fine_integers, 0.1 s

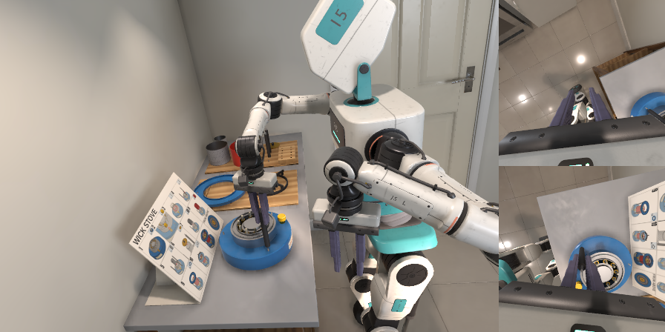R 421 120 196, 0 0 -100, 91 -42 0, 17. L 220 421 257, 0 0 -100, 92 -39 0, 37. Base. Camera 335 972 829, 10 -89 -45, -98 -2 -18
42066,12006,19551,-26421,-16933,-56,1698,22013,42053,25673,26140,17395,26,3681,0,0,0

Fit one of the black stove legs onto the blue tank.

42066,12006,19051,-26425,-16930,-58,716,21986,42077,25693,26141,17392,29,3681,0,-4,-1
